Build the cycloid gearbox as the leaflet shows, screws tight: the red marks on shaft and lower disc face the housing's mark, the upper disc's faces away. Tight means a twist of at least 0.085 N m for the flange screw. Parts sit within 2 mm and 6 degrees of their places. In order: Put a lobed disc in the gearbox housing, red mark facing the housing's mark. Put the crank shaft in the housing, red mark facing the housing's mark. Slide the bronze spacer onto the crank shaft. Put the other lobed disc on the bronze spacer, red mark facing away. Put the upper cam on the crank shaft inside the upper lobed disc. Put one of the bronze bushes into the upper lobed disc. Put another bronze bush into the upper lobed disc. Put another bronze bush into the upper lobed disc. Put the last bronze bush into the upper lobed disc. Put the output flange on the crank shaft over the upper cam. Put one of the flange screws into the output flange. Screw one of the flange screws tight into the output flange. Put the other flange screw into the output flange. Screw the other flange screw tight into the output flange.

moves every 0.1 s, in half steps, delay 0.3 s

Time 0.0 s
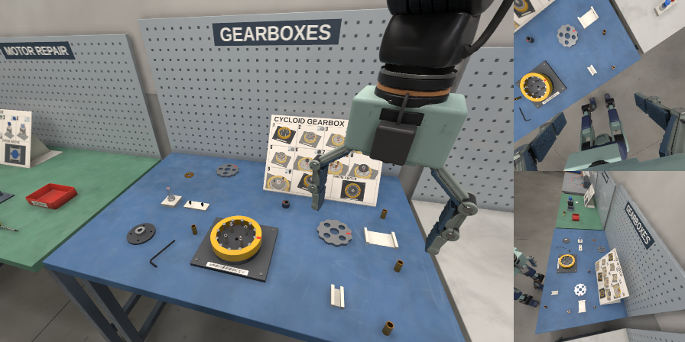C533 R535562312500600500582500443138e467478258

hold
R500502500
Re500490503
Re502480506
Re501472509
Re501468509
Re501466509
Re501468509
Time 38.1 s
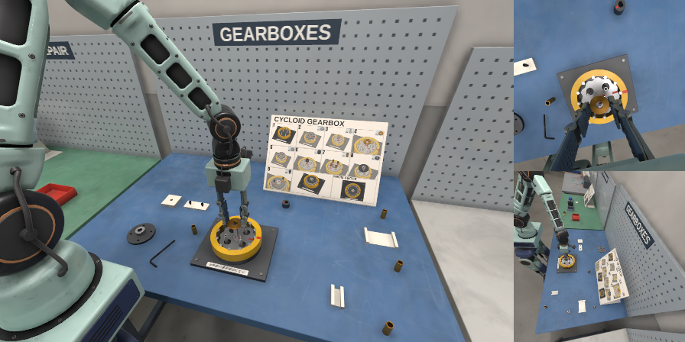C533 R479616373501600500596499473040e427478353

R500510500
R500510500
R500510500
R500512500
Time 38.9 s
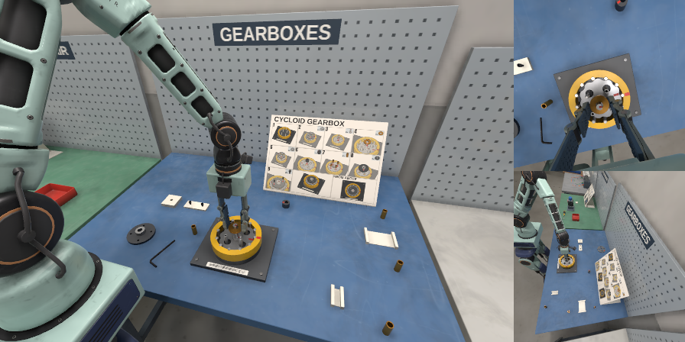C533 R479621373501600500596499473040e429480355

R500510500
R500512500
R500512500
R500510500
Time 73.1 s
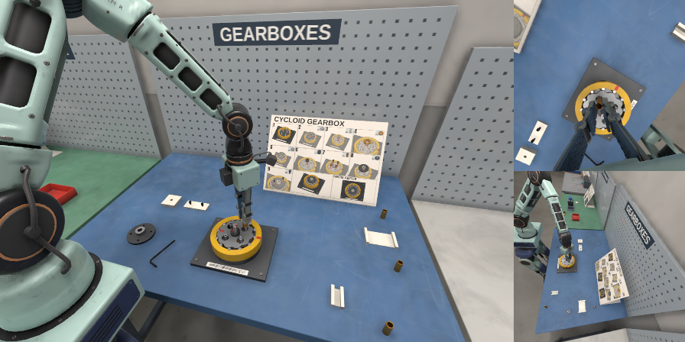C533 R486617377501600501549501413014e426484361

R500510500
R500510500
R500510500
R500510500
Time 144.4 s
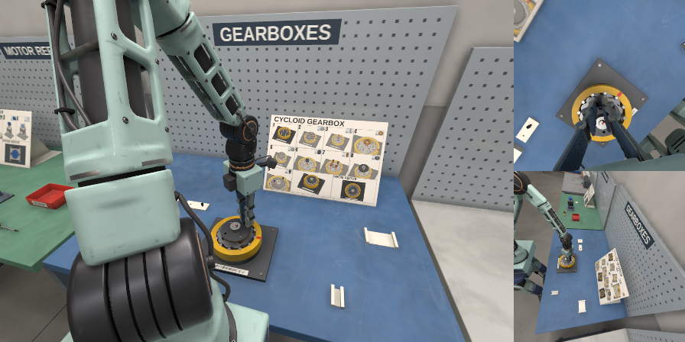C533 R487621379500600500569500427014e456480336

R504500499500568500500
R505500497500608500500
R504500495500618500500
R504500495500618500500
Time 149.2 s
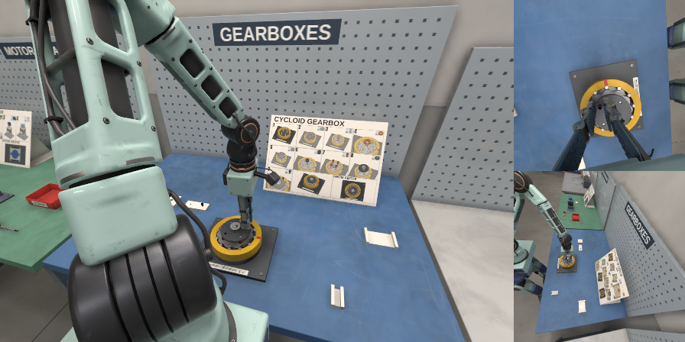C533 R487621377499600501488501401015e448483338

R496498505500384500500
R495500506500384500500
R493500505500400500486
R498500501500482500500
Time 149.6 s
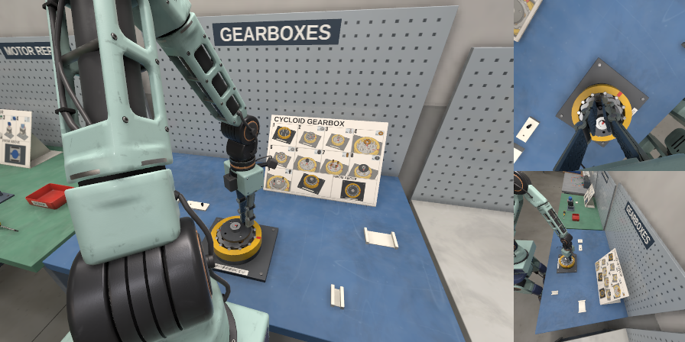C533 R487621378500600500568500427014e456480337

R505500497500568500500e476504505
R505500494500608500500
R504500492500616500500
R503500493500616500500
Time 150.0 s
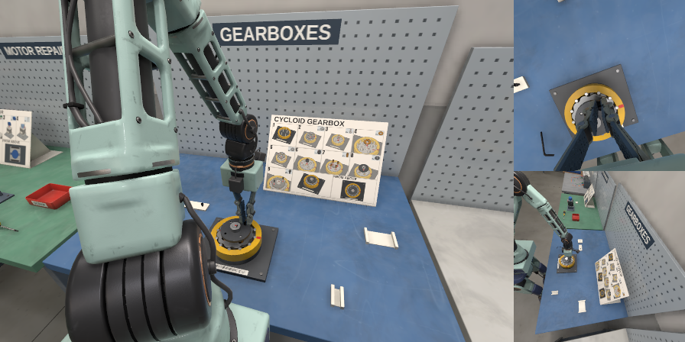C533 R486621379500600500590500457009e461479336

R501500492500618500500
R500500493499616498500e450518506
R498500494497600500510
R497500500500518500506
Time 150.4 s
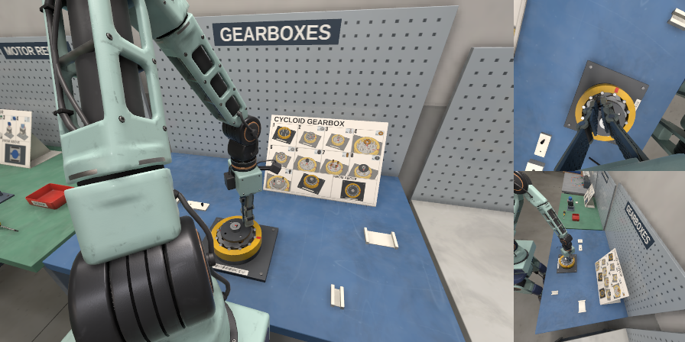C533 R487621378499600501526501403008e454481337

R501500504500432500500
R502500506500390500500
R499500508500382500500
R497500507500384500500e531490495
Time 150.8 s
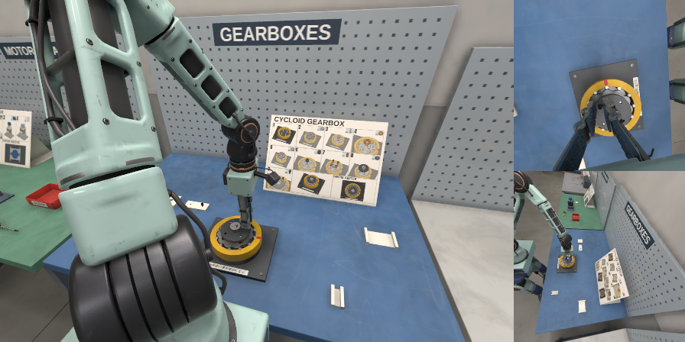C533 R487621377499600501480501402016e448483338

R496500505500384500500
R493500505500384500500
R493498505500392500500
R497498502500434500500
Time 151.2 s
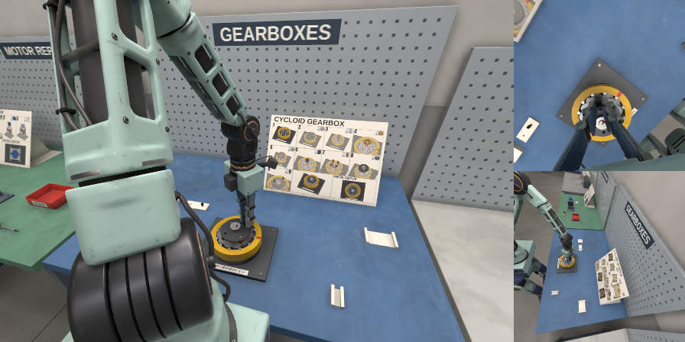C533 R487621378500600500568500427014e456480337

R498500501501476502500
hold
hold
R503500498500550500486
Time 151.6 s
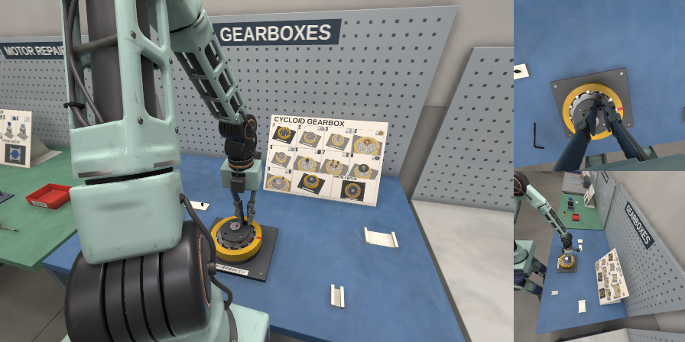C533 R486621379500600500598500481014e462479335

R505500497499598498500
R507502495499616498500e458510510
R507502495500618500500e458512510
R504502495500618500500
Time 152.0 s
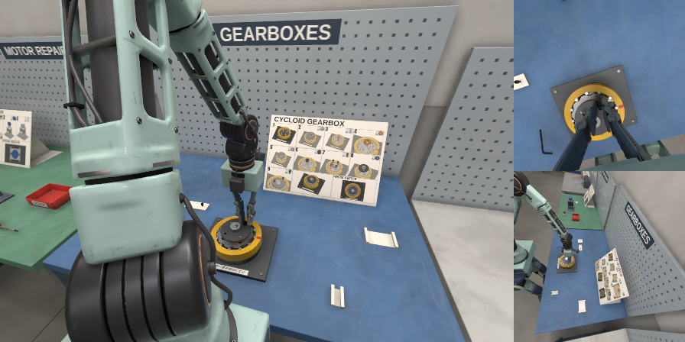C533 R486621379499600501591501458010e462479335

R503500493499616498500
R501500494499616498500
R501500494499600498510
R500500500500518500506
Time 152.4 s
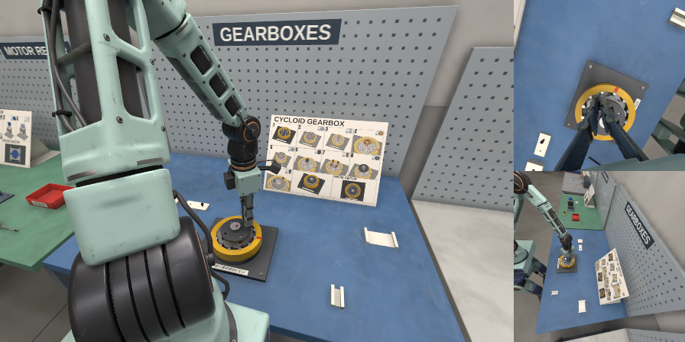C533 R487621378499600501526501403008e454481337

R501500504500432500500
R502502506500392500500e532490497
R497500507500384500500
R496500505500382500500
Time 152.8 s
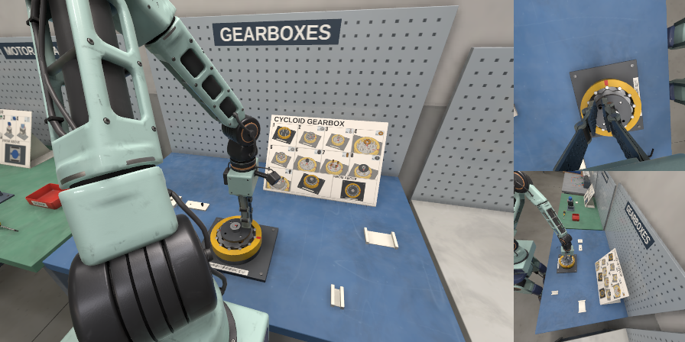C533 R487621377499600501488501401014e448483338

R496500505500384500500
R496500505502384499500
R493498505500400500486
R498498501500480500500
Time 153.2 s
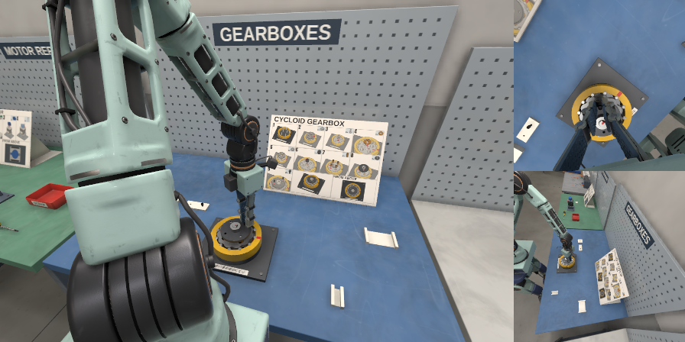C533 R487621378500600500568500427014e456480337

R503500498500566500500
R507502495500610500500e463510509
R505502494500616500500
R503500493500618500500
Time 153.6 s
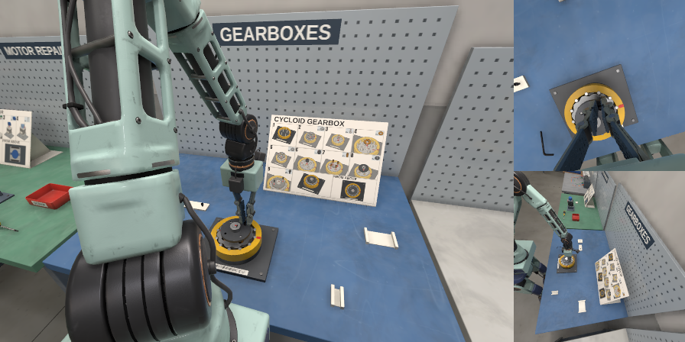C533 R486621379500600501591500458009e461479336

R501500492500618500500
R500500493499614498500
R498500494497600500510
R499500498500520500505e486506505
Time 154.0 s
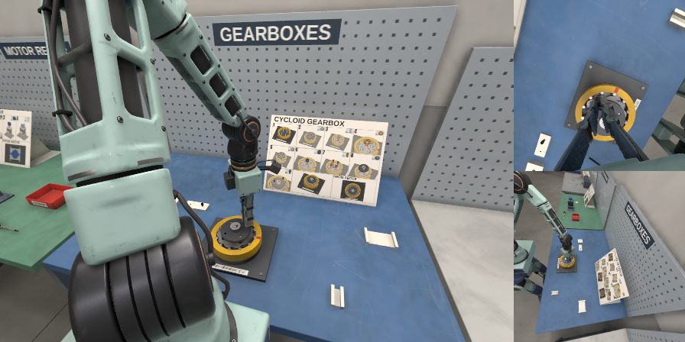C533 R487621378499600501526501403009e454481337

R501500504500434500500
R502500506500392500500
R499500508500384500500
R496500508500382500500
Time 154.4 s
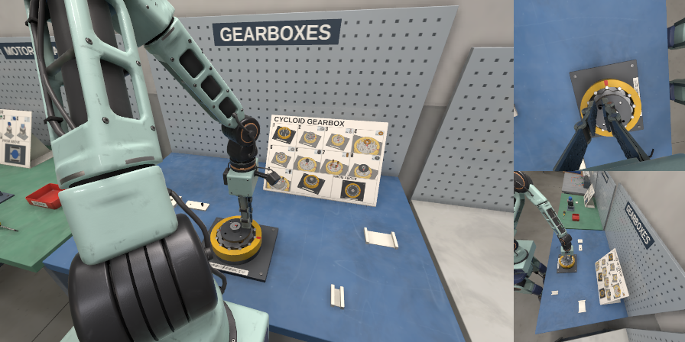C533 R487621377500600501488501401014e448483338

R495500506500384500500
R495500503500382500500
R495500503500398500486
R498500501500482500500e500500497
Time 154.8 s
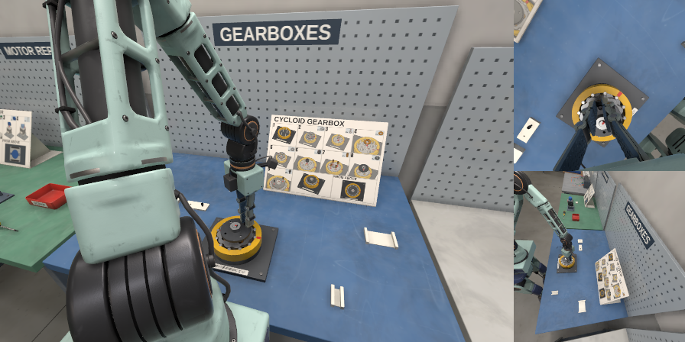C533 R487621379500600500568500426014e456480337

R503500498500568500500
R507500495500608500500
R505500494500618500500
R503500493500618500500e456512507
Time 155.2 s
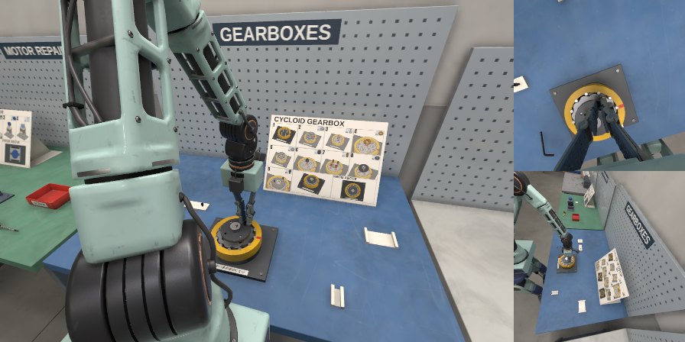C533 R486621379500600500591500458009e461479336

R503500493500614500500
R500500493499616498500
R498500494499600498510
R499500498499520498506
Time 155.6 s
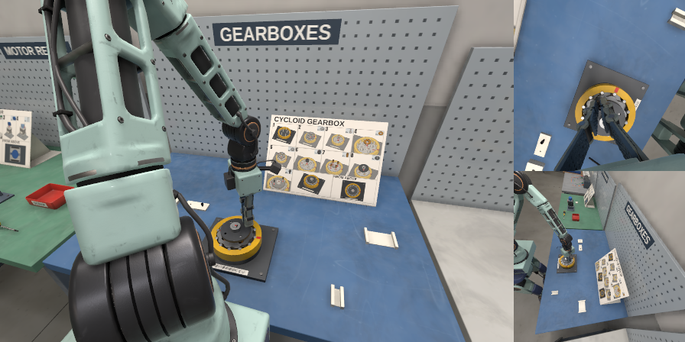C533 R487621378499600501526501403008e454481337

R501500504498432501500
R503500508500390500500
R500500507500384500500e535488495
R496500505500384500500
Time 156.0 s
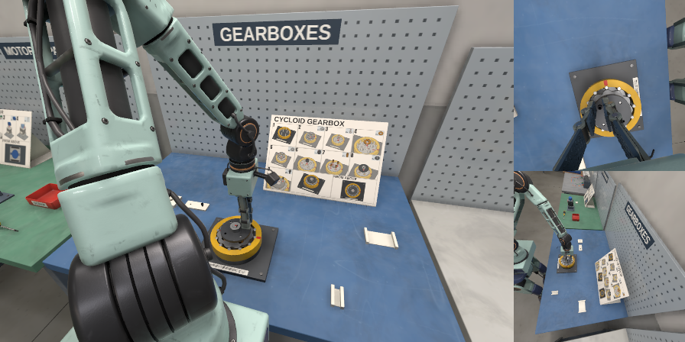C533 R487621377500600501488501401014e447483338

R495500506500382500500
R496500505500384500500
R493498505500392500500
R495498503500432500500
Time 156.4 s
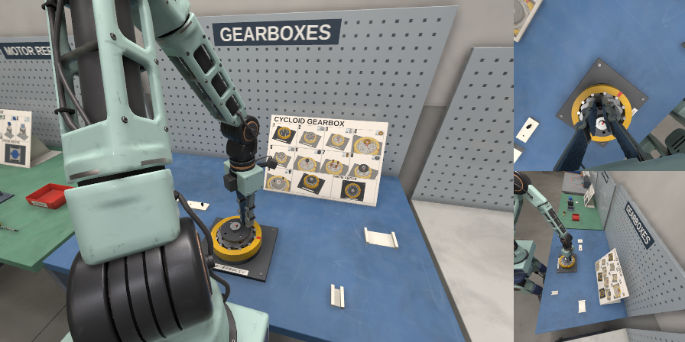C533 R487621378500600500560500420014e456480337

hold
hold
hold
R503500498500548500486e482504506
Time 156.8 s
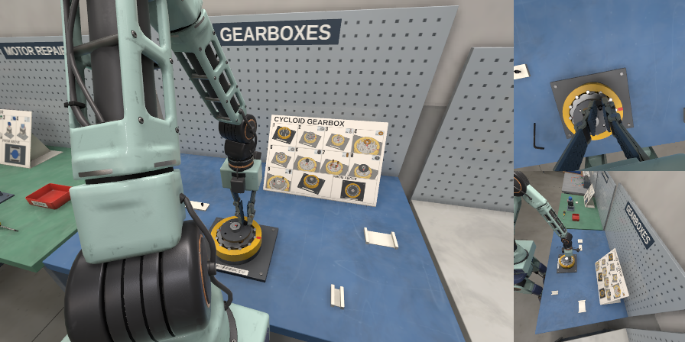C533 R486621379500600500598500481014e462479335

R505502497500598500500
R504502495500616500500
R505502494500614500500
R505500494500616500500
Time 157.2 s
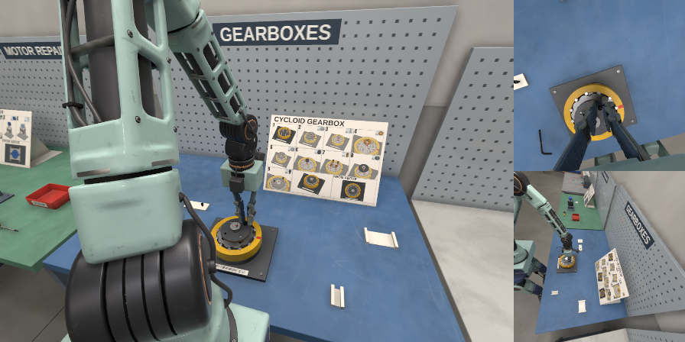C533 R486621379500600500591500458012e461479336

R503500493500618500500e455516505
R501500492499616498500
R500500493499598498510
R499500498499518498506
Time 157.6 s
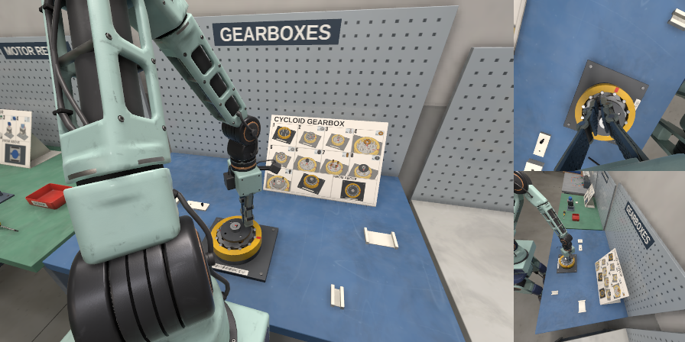C533 R487621378499600501537501407008e454481337

R501500504500432500500
R501500509500392500500
R500500507500382500500
R496500505500384500500
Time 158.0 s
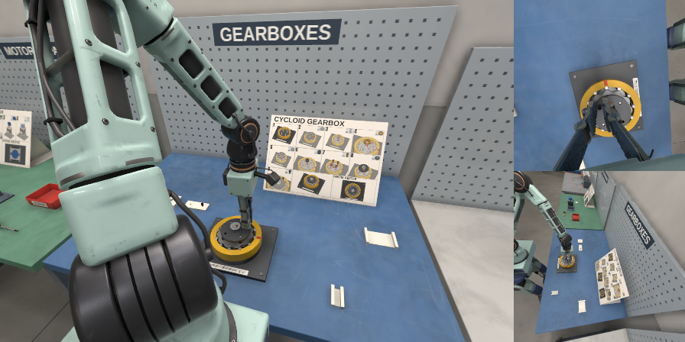C533 R487621377500600501488501401014e447483338

R495500506500384500500e531490495
R495500506500386500500e527492496
R493500505500400500486e525492494
R500498500500480500500e506498498
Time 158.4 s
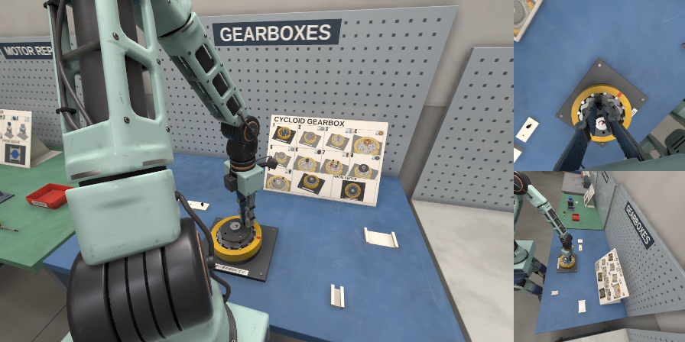C533 R487621378500600500569501427014e457480337

R505500497500568500500
R507500495500610500500
R505500494500618500500
R503500493500618500500
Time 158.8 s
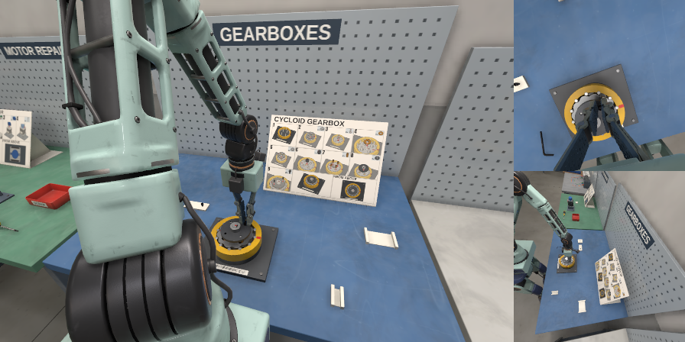C533 R486621379500600500591500458009e461479336

R501500492500614500500e456516507
R500500493499614498500
R498500494497600500510
R499500498500520500505
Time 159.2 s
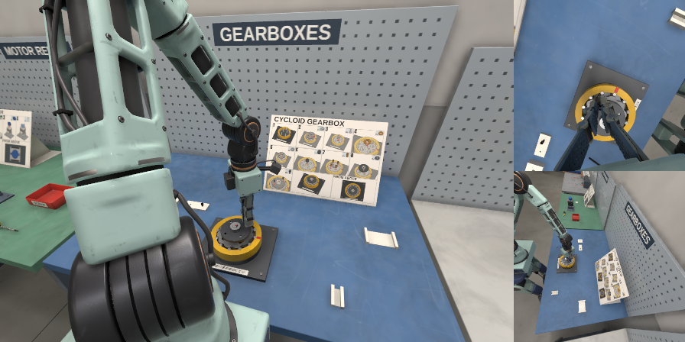C533 R487621378499600501536501407009e454481337

R501500504500432500500
R502500506499392498500
R499500508500384500500
R495500506500384500500
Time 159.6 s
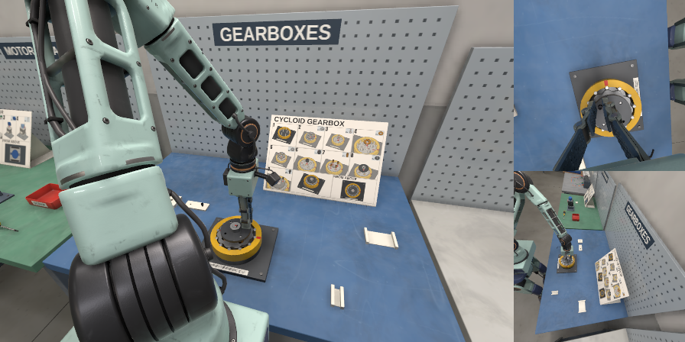C533 R487621377499600501488501401019e448483338

R496498505500384500500e533490494
R493498505500382500500
R493500505500400500486
R501500502500482500500
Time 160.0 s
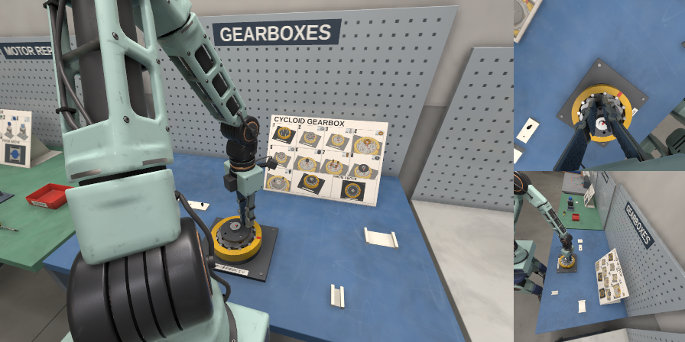C533 R487621378500600501568500427014e456480337

R504500499500568500500
R505500497500608500500
R505500494500616500500e459512507
R504500492500618500500
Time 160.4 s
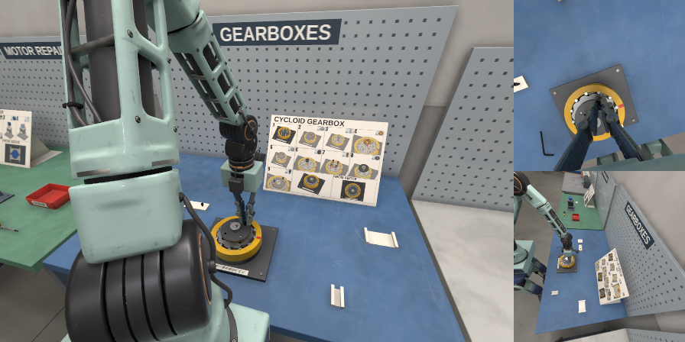C533 R486621379500600500594500465009e461479336

R503500493499614498500
R500500493499616498500
R500500493500602500510
R499500498500520500506
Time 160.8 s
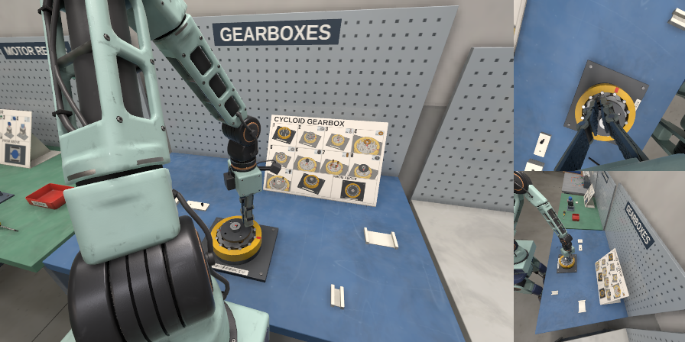C533 R487621378499600501526501404008e454481337

R501500504499430498500e519494499
R501500509499392498500
R499500508500384500500
R496500505500384500500
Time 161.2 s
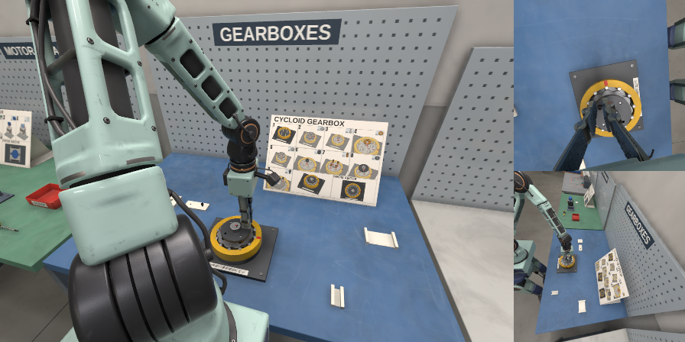C533 R487621377500600501489501401014e448483338

R496498505500384500500e534490493
R493498505500382500500
R493500505500392500500
R497500502500434500500
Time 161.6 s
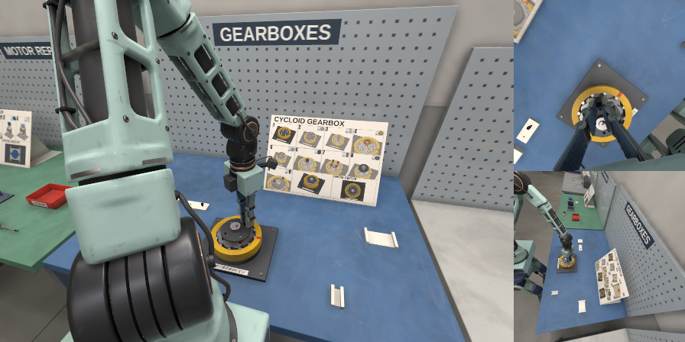C533 R487621378500600501568500427014e456480337

R498500501498478501500
hold
R502500499500500500500
hold
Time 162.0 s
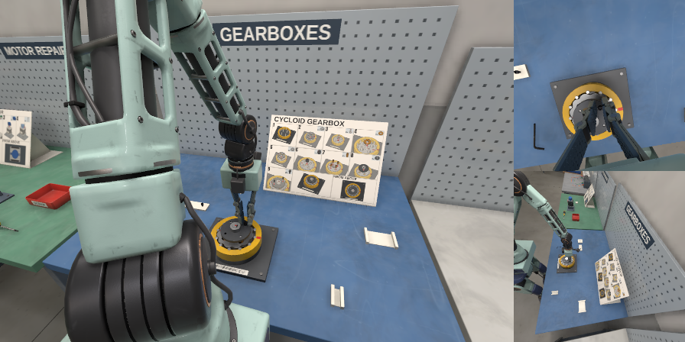C533 R486621379500600501598500481014e462479336

R499500498
hold
hold
R504500499500548500486
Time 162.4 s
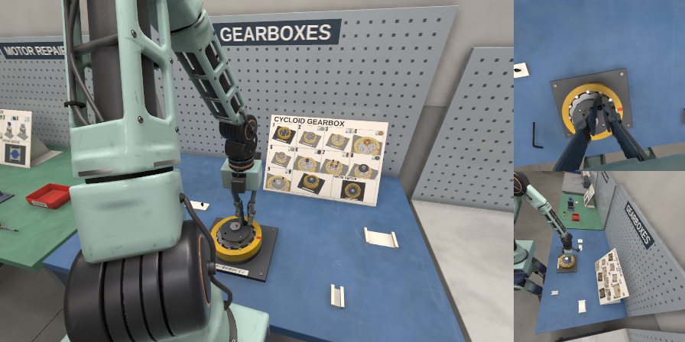C533 R486621379500600500598500481014e462479336

R506500498500598500500
R505500497500616500500e461510508
R505500494500618500500
R504500495500616500500
